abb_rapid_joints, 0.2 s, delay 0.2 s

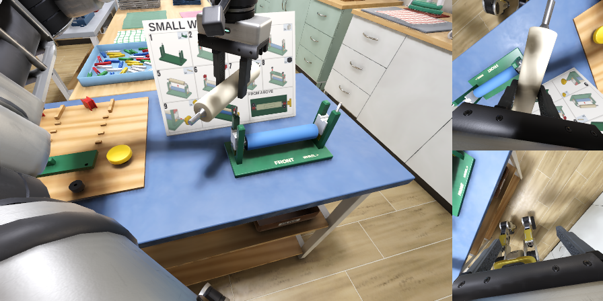R joints 129 50 -93 124 -54 98 -105, 297 -168 1120, 0 0 -100, 0 -100 0, 110. L joints 109 51 -90 105 -75 102 56, 417 224 1065, 0 1 -100, -1 100 1, 39. Torso joints 393. Base. Head 32 47. Camera 108 42 1266, 58 36 -73, 53 -85 0
T_ROB_R: MoveAbsJ [129.4,50.2,-93.5,123.8,-54.0,98.1,-104.6], vmax, fine, tool0;
T_ROB_R: g_MoveTo 110.0;
T_ROB_L: MoveAbsJ [108.8,51.3,-89.7,104.9,-74.6,101.7,55.5], vmax, fine, tool0;
T_ROB_L: g_MoveTo 39.3;
Set_torso [393.2];
Set_base [0.0,0.0,0.0];
Set_head [32.0,47.1];

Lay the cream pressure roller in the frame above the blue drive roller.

T_ROB_R: MoveAbsJ [129.5,50.2,-93.4,123.8,-53.9,98.0,-104.5], vmax, fine, tool0;
T_ROB_L: MoveAbsJ [105.2,31.8,-89.3,88.2,-77.5,98.7,24.6], vmax, fine, tool0;
T_ROB_L: g_MoveTo 25.8;
Set_base [0.0,-0.1,0.0];
